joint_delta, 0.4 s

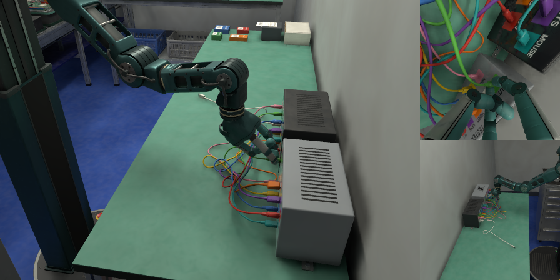R joints 18 44 59 1 -100 -19, 681 -164 955, 68 1 -73, 73 1 68, 19, tips 0 29 106, 11 6 154, -10 6 154. Torso joints 730. Base. Camera 661 -892 1488, -15 82 -56, 98 18 -1

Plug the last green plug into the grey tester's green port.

R499497508501502500485t500500500i485491492m514492492
